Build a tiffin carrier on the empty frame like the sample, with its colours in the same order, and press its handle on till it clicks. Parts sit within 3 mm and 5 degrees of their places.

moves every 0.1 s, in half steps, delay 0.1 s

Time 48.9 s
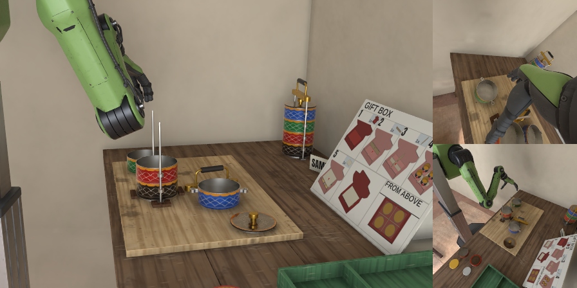C516 R438569589500600495555504583096t517469614i522619618m504620622r486618617e448563515

hold
hold
hold
hold
R503522516
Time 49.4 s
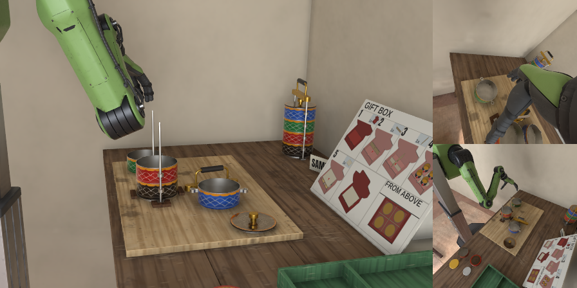C516 R438569589500600495556504583096t517469614i522619618m504620622r486618617e449563515

R509544535503498500500
R513566549504496502500
R517580557504496502500
R517586559505496503500
R517588559505496503500
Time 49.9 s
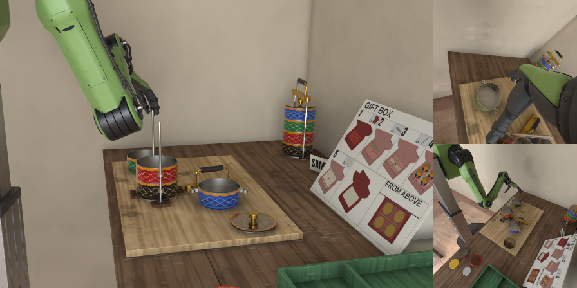C516 R442586602499600497553503585096t517469614i522619618m504620622r486618617e447564514

R516588552505496503500
R515584545508496503500
R509568529
R505548515504498502500
R501526507
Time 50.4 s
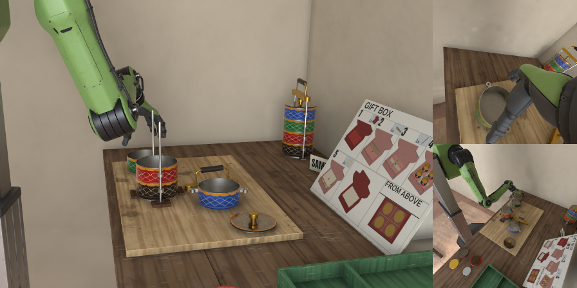C516 R446605611496600501550501586096t517469614i522619618m504620622r486618617e444565516

hold
hold
hold
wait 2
R498528501500500500500
R498550501498498501500
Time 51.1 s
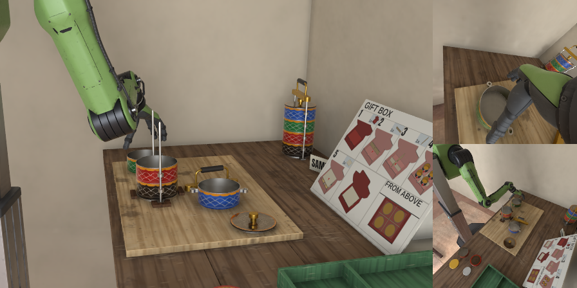C516 R446607612496600501550501587096t517469614i522619618m504620622r486618617e443565516

R497556500498496501500
R497546500501496502500
R497528500
hold
hold
